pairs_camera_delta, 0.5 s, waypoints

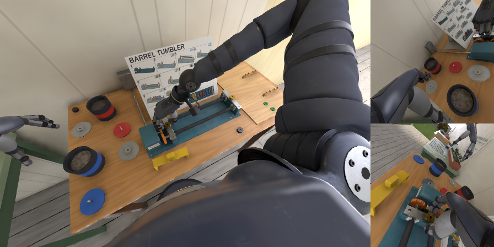R -79 3 544, 0 52 85, -95 26 -16, 34, tips 15 22 124, 24 71 126, 6 71 126, -10 40 66, -21 39 60. L -434 57 372, 0 52 85, -8 85 -52, 96, tips 15 12 123, 21 -106 124, 4 -106 125, -13 -107 122, -28 -104 102. Base. Camera 1387, 0 -52 -85

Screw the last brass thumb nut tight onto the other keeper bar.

R: position x=+1 y=+0 z=+0 rotation rx=+0.0 ry=-16.2 rz=-26.9 grip=-1 thumb thumb_x=+0 thumb_y=+0 thumb_z=+0 index index_x=+0 index_y=+0 index_z=+0 middle middle_x=+0 middle_y=+0 middle_z=+0 ring ring_x=+0 ring_y=+0 ring_z=+0 little little_x=+1 little_y=+1 little_z=+0 | L: position x=+0 y=+0 z=+0 | base forward=+0 left=+0 turn_left=+0.0
